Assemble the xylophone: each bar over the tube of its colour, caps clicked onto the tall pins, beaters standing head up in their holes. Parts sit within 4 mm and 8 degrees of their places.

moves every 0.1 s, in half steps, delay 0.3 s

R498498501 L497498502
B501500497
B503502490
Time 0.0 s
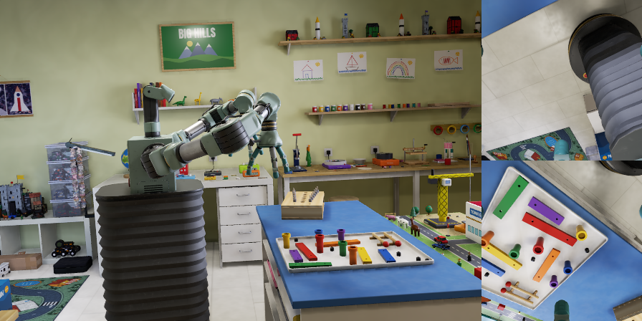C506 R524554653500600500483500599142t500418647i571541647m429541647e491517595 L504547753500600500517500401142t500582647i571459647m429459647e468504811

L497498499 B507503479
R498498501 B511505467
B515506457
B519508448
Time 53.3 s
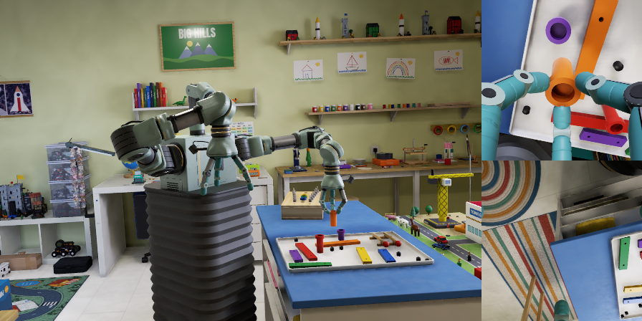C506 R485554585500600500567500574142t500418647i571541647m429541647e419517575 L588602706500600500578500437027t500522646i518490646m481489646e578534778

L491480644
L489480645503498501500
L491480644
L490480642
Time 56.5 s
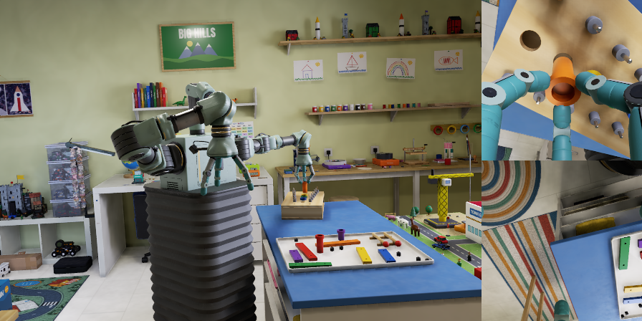C506 R485554585500600500567500574142t500418647i571541647m429541647e419517575 L581599867500600500581500441028t500523646i519490647m482490646e521543831

hold
L495496496
hold
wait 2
Lm506506497
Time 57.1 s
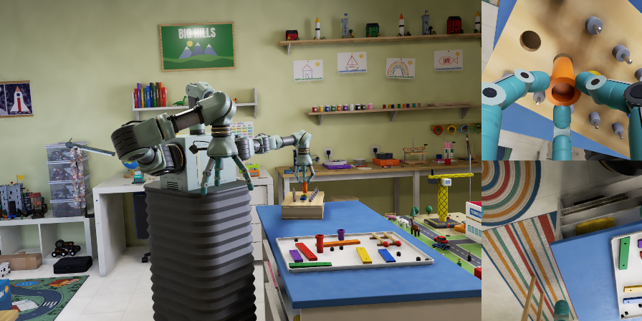C506 R485554585500600500567500574142t500418647i571541647m429541647e419517575 L581600867500600500581500441028t500523646i519490647m482490646e521543831

hold
hold
L498500501
L498506501
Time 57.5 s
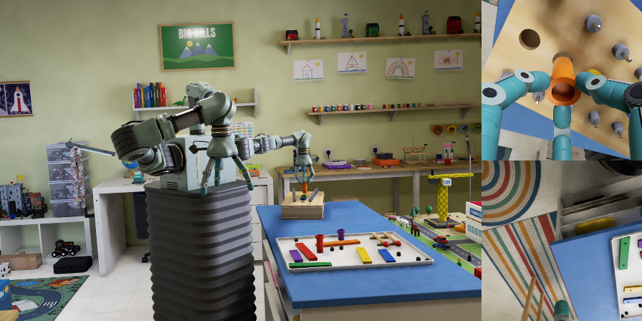C506 R485554585500600500567500574142t500418647i571541647m429541647e419517575 L581600867500600500581500441028t500523646i519490647m481490646e520543831

L498518501
L498528501
L498540501
L498546501
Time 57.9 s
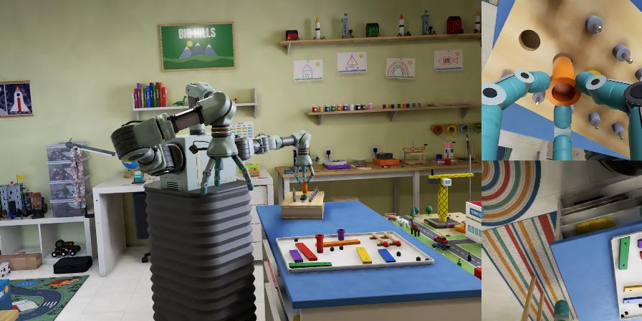C506 R485554585500600500567500574142t500418647i571541647m429541647e419517575 L581601867500600500581500441028t500523646i519490647m481490646e521544831

L497546499
L497542499
L497534499
L497526499
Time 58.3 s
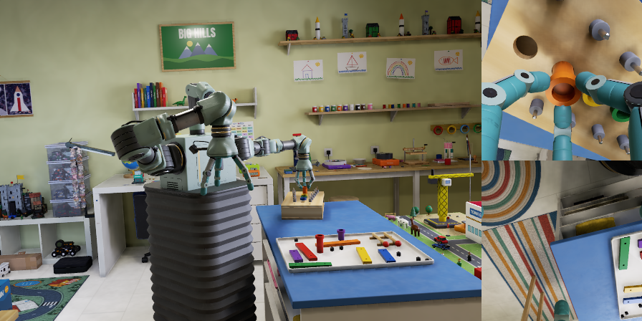C506 R485554585500600500567500574142t500418647i571541647m429541647e419517575 L581609867500600500581500441028t500523646i519490647m481490646e521548830

L497516499
hold
L497500499
Le504508499
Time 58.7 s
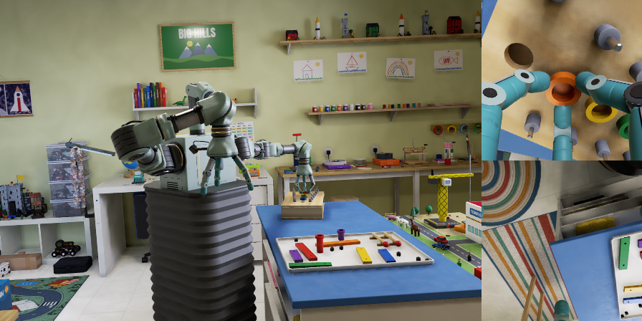C506 R485554585500600500567500574142t500418647i571541647m429541647e419517575 L581614867500600500581500441028t500523646i519490647m481490646e522551830

hold
hold
hold
hold
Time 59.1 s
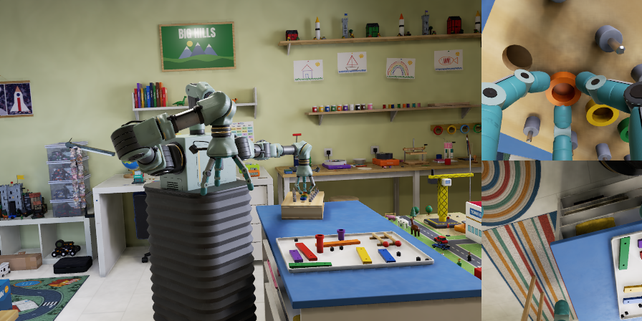C506 R485554585500600500567500574142t500418647i571541647m429541647e419518575 L581614867500600500581500441028t500523646i519490647m481490646e522552830

Lt500496498i496503498m504503498
Lt500499500i499500500m501500500
Lt500501500i501499500m499499500
Lt500503500i502499500m497499500
Lt500504500i503498500m496498500
Lt500505500i506497500m495497500
Lt500503500
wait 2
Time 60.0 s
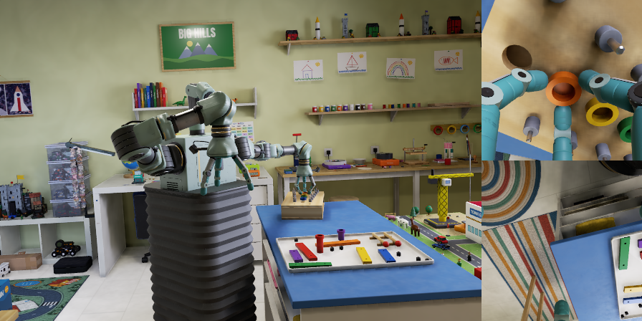C506 R485554585500600500567500574142t500418647i571541647m429541647e419517575 L581614867500600500581500441037t500528647i522488647m477488647e522552830

hold
L497484499m500499500
L497464499
L495442479t500501500i500499500m499499500
L493432444
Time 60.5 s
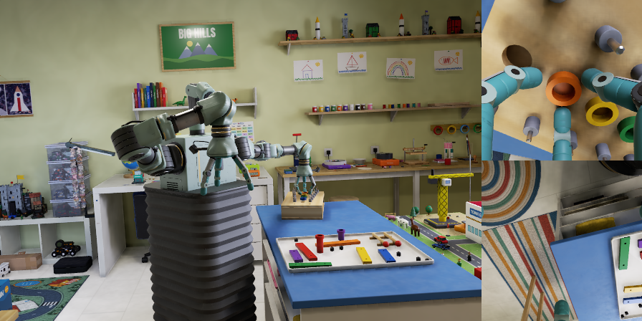C506 R485554585500600500567500574142t500418647i571541647m429541647e419517575 L581614867500600500581500441042t500529647i526486647m475486647e522552830

L492438406e445484515
L490456379e446502513
L488476365
L489490360
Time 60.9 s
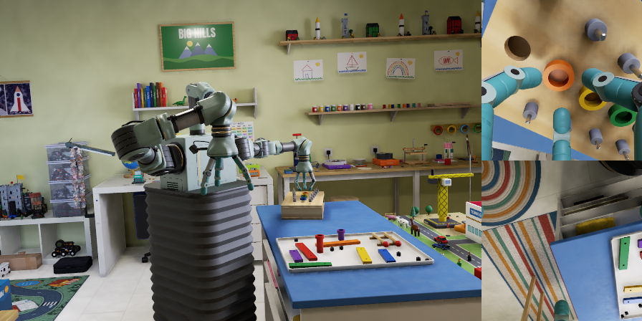C506 R485554585500600500567500574142t500418647i571541647m429541647e419517575 L581606862500600500581500441044t500530647i526485647m474485647e516547832

L490498357
L490500357e496526498
L489500355
L490498357
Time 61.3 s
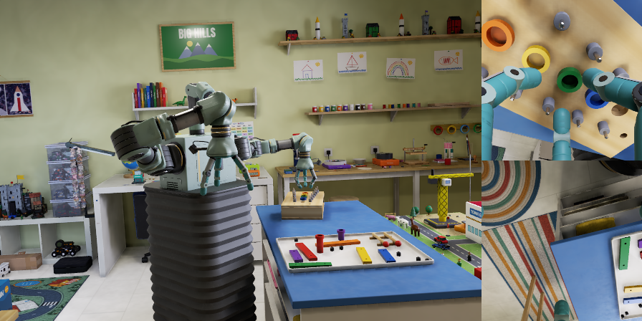C506 R485554585500600500567500574142t500418647i571541647m429541647e419517575 L579602840500600501581500441044t500530647i526485647m474485647e509550833

L490498357
L488498358e543520488
L488498358e550524485
L488498358e561526480
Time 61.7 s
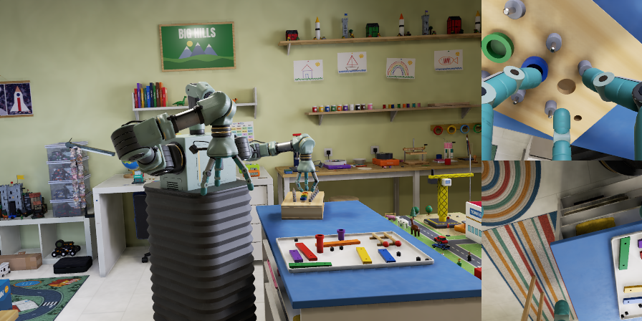C506 R485554585500600500567500574142t500418647i571541647m429541647e419517575 L578602816500600501581500441044t500530647i526485647m474485647e511553832

L489498360
L491498359
L491500359
L488498358e604502454
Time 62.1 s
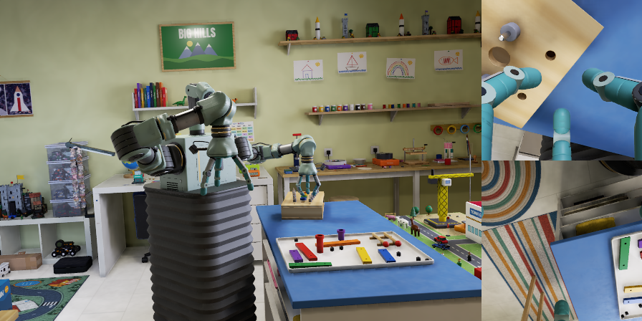C506 R485554585500600500567500574142t500418647i571541647m429541647e419517575 L576603792500600501581500441044t500530647i526485647m474485647e520557829

L488498358
L489498360
L489496360e619434434
L491496361499498498500e624408419
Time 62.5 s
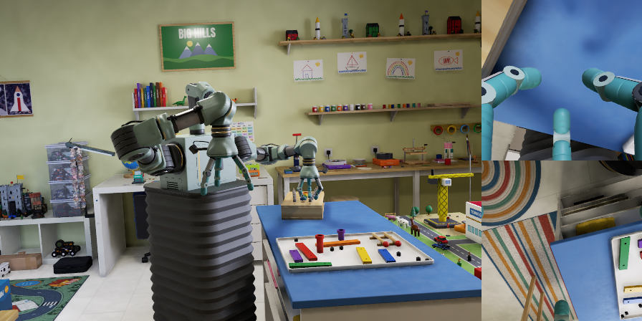C506 R485554585500600500567500574142t500418647i571541647m429541647e419517575 L575603769500600501581500441044t500530647i526485647m474485647e536557823

L488498358
L487500356498498501500
L489500355
L490500357
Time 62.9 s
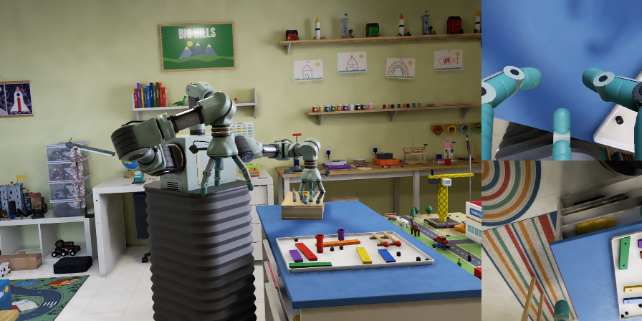C506 R485554585500600500567500574142t500418647i571541647m429541647e419517575 L574603745501600501581500441044t500530647i526485647m474485647e556545810

L489500355
L489500355
L487500356
L488500358
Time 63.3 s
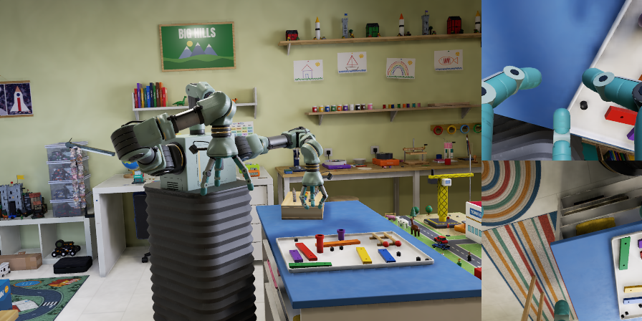C506 R485554585500600500567500574142t500418647i571541647m429541647e419517575 L572603722500600502581501442044t500530647i526485647m474485647e573531787

L488500358
L490500357
L489506360
L490516364497500499500
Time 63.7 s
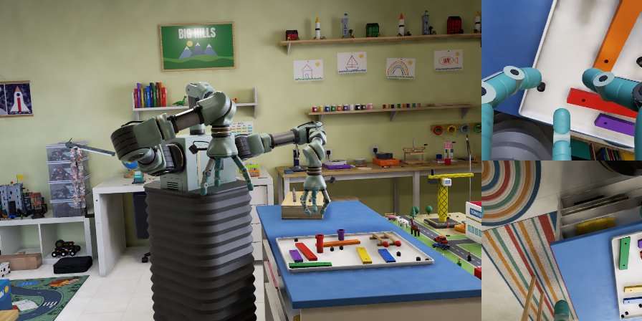C506 R485554584500600500567500574142t500418647i571541647m429541647e419517575 L570604698500600501581501442044t500530647i526485647m474485647e582526761

L491528387
L494540424
L496538462
hold
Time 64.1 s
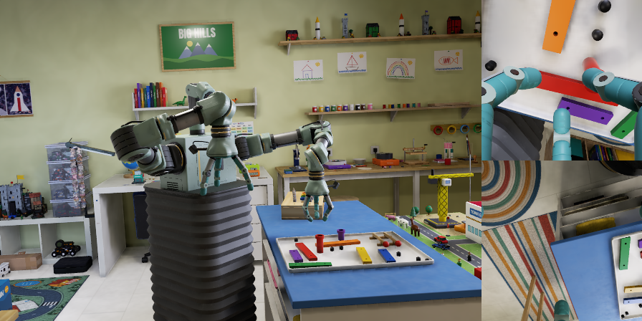C506 R485554584500600500567500574142t500418647i571541647m429541647e419517575 L569605674500600501581501442044t500530647i526485647m474485647e584527737

hold
L499500503
hold
hold
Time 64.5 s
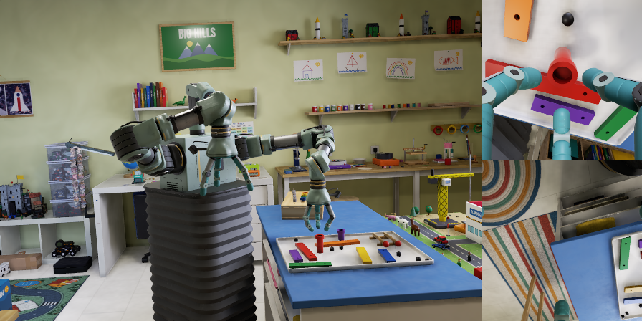C506 R485554584500600500567500574142t500418647i571541647m429541647e419517575 L568611667500600500581500442044t500530647i526485647m474485647e584531732

hold
hold
L499498503
L501498504
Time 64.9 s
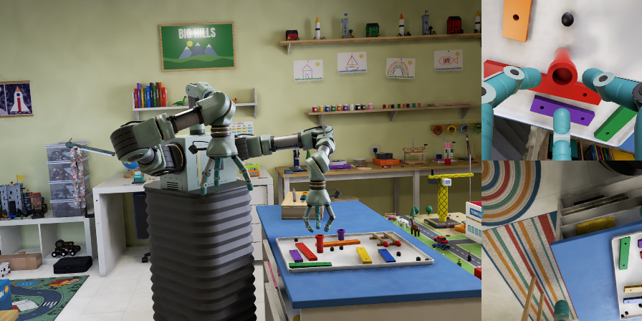C506 R485554584500600500567500574142t500418647i571541647m429541647e419517575 L568611667500600500581500442044t500530647i526485647m474485647e584531732

hold
hold
hold
L498506501
L497514499
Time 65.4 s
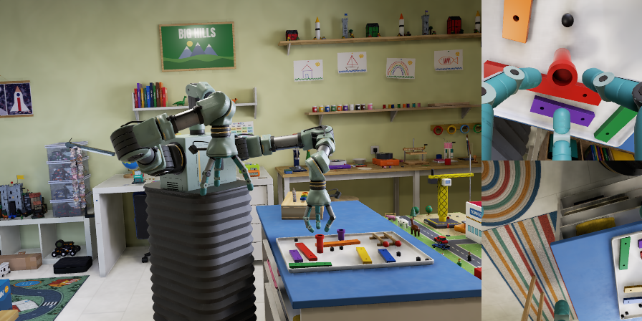C506 R485554584500600500567500574142t500418647i571541647m429541647e419517575 L568611667500600500581500442044t500530647i526485647m474485647e584531732

L497522499
L498526501
L498526501
L499522503
L498514501
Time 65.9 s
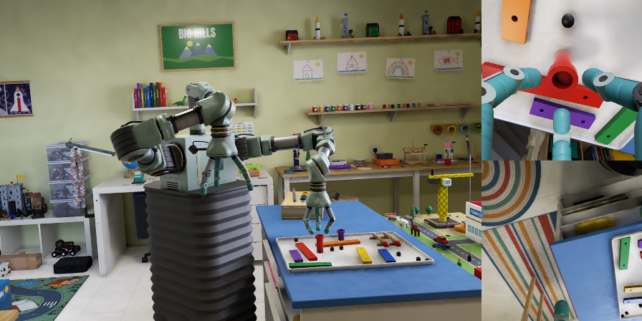C506 R485554584500600500567500574142t500418647i571541647m429541647e419517575 L568614667500600500581500442044t500530647i526485647m474485647e584533731

hold
hold
Lt500496500i495503500m504502500
Lt500495500m505503500
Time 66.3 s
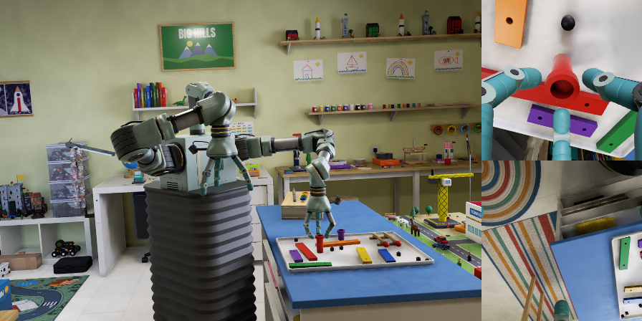C506 R485554584500600500567500574142t500418647i571541647m429541647e419517575 L568618667500600500581500442044t500530647i526485647m474485647e584535731

Lt500495500i495503500
Lt500495500i494503499m505503500
Lt500495500i494503499m505503500
Lt500495500i495503500m505503500
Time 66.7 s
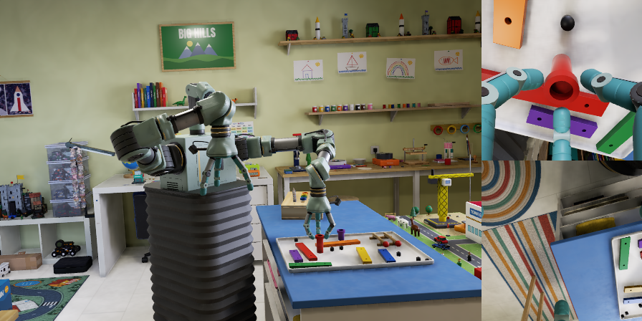C506 R485554584500600500567500574142t500418647i571541647m429541647e419517575 L568618666500600500581500442036t500526647i522487647m477487647e584535731

Lt500499499i499502499m502501499
Lt500496498i494504497m506503497
Lt500493497i490507495m509505495
Lt500491497i489507495m510506496
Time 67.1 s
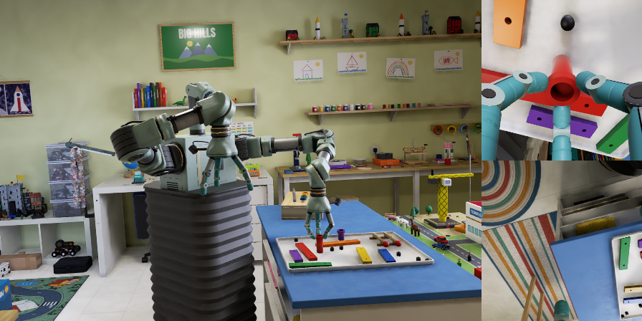C506 R485554584500600500567500574142t500418647i571541647m429541647e419517575 L568618666500600500581500442029t500523647i519488648m481489648e584535731

Li490506495m509505496
hold
hold
L499488503
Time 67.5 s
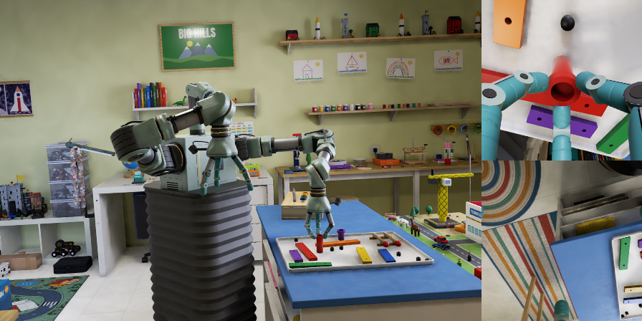C506 R485554584500600500567500574142t500418647i571541647m429541647e419517575 L568618666500600500581500442028t500523647i518489647m482489646e584535731

L499476503
L499458503
L498448501
L497450502
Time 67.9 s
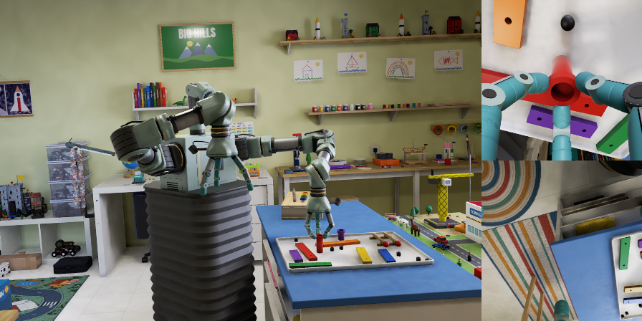C506 R485554584500600500567500574142t500418647i571541647m429541647e419517575 L568617667500600500581500442027t500523647i518489647m482489646e584534731

L498460501
L498476504
hold
hold
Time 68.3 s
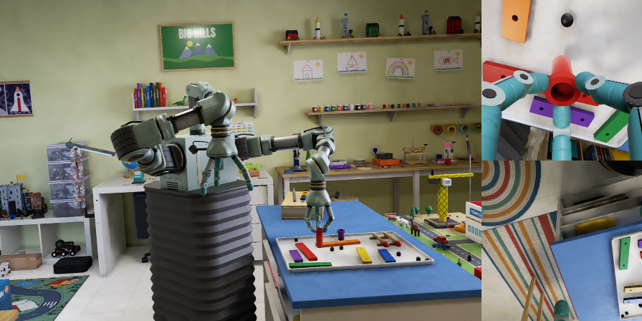C506 R485554584500600500567500574142t500418647i571541647m429541647e419517575 L568610666500600500581500442027t500523647i518489647m482489646e584530732

hold
Li491507496 B499501499
B493505489
B482512472
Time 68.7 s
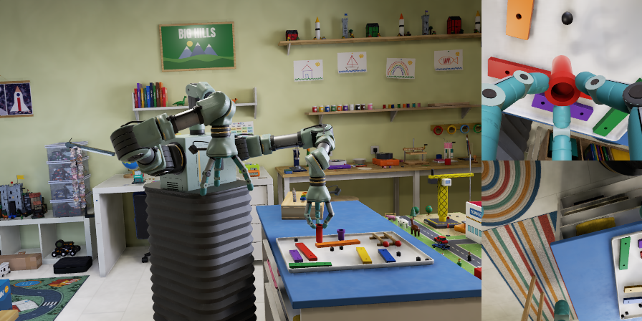C506 R485554584500600500567500574142t500418647i571541647m429541647e419517575 L568608667500600500581500442027t500523647i518489647m482489646e584529733

B472519457
L495492511 B470520454
B476516464
B487508482
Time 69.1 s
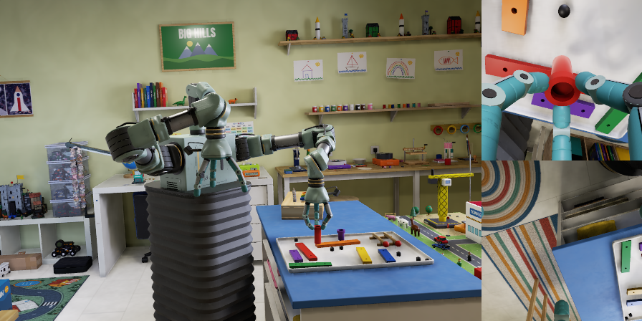C506 R475555588500600501572500569142t500418647i571541647m429541647e408517584 L564609665500600501577501437028t500523647i518489647m482489646e583529731

hold
hold
hold
hold
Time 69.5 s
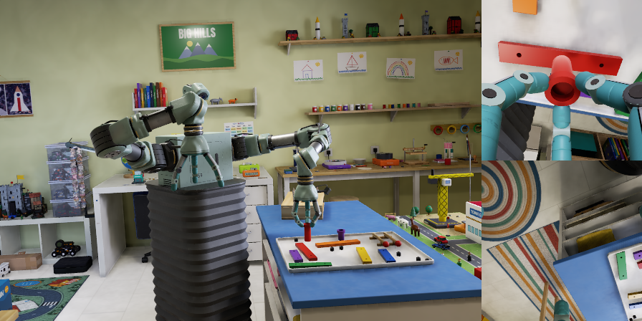C506 R464553598500600500577500564142t500418647i571541647m429541647e398517595 L558608668500600500573500432028t500523647i518489647m482489646e582529729

hold
hold
hold
hold
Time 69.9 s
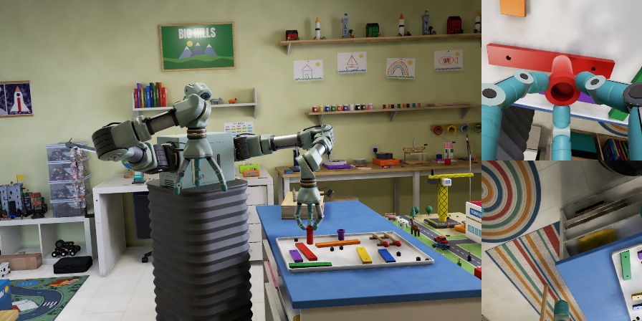C506 R465555595500600500577500564142t500418647i571541647m429541647e398517594 L559608665500600500573500432028t500523647i518489647m482489646e583529729

Li491508495m508506496
hold
hold
hold
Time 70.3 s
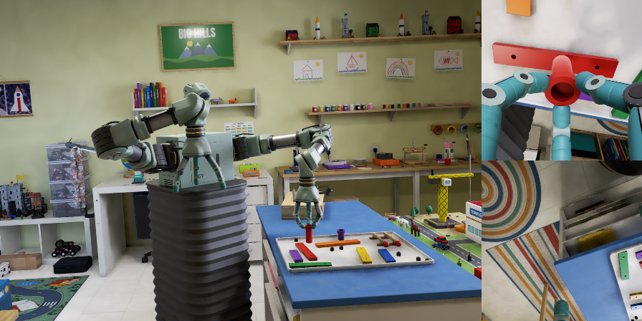C506 R465554595500600500577500564142t500418647i571541647m429541647e398517595 L559608666500600500573500432028t500523647i518489647m482489646e582529729

L502494525
R499498503 L508492548
L517486583
L522482608
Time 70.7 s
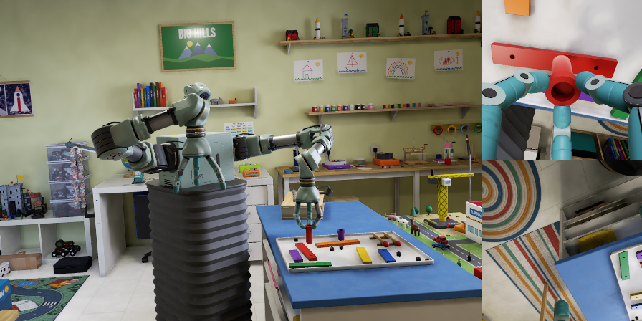C506 R465554596500600500577500564142t500418647i571541647m429541647e398517595 L558608666500600500573500432028t500523647i518490647m482490646e583529730

L526480627
L527478636
L528478638
L527478636
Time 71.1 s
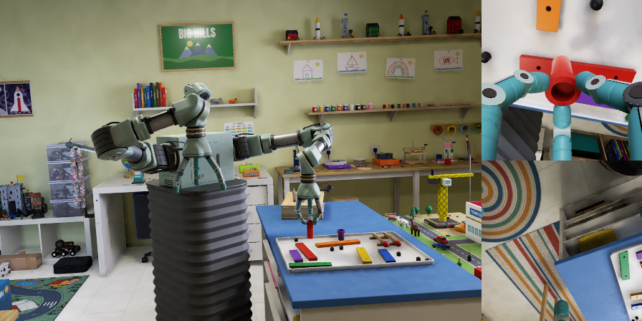C506 R465554595500600500577500564142t500418647i571541647m429541647e398517594 L562606682500600500573500432027t500523647i518490647m482490646e585528746

L527478636
L527478636
L527478636502498499500
L526478635
